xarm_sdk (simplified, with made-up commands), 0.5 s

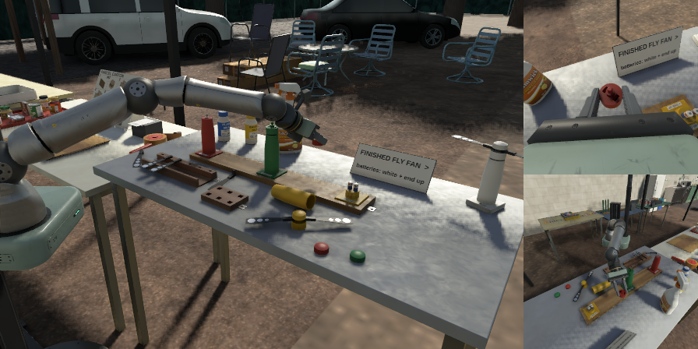R 871 285 146, 67 46 -58, 57 -82 0, 38. Base. Camera 684 -920 566, 1 91 -41, 100 -1 0
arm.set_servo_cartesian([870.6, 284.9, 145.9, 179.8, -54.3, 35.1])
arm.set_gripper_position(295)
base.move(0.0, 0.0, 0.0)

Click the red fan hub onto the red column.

arm.set_servo_cartesian([804.8, 288.2, 236.1, 178.7, -50.9, 42.9])
arm.set_gripper_position(233)
